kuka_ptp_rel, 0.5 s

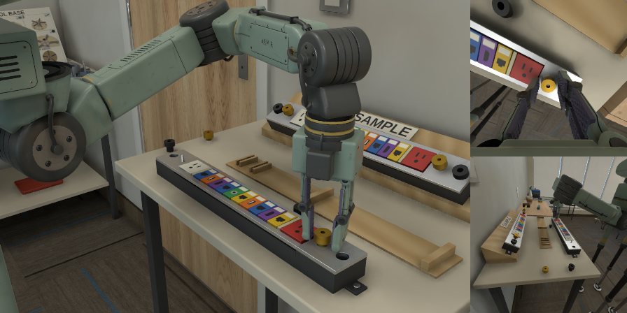R joints -9 109 81 113 -111 -91 47, 503 -337 63, 0 0 -100, 46 -89 0, 32. Torso joints 612. Base. Camera 51 -738 438, 55 73 -40, 80 -61 -2

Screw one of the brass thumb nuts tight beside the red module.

PTP_REL {A1 0.08, A2 0.88, A3 0.39, A4 0.08, A5 -0.46, A6 0.49, A7 -47.13}
GRIP(12.1)
